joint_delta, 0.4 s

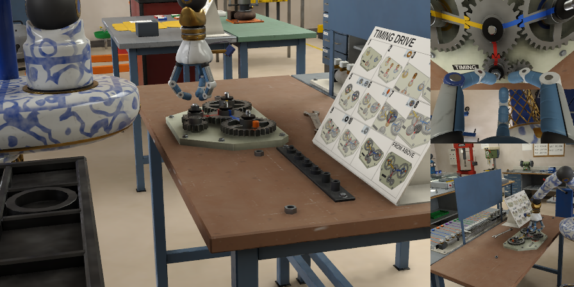R joints -77 51 -65 128 68 50 88, 383 149 87, 0 1 -100, -52 -86 -1, 24, tips 0 -20 133, 18 9 133, -15 12 133. Torso joints 579. Base. Camera 71 -1472 452, 21 94 -28, 97 -22 -3

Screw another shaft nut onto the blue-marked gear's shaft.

R673467512537490468140507t500497500i502503499m495500500 B500500500
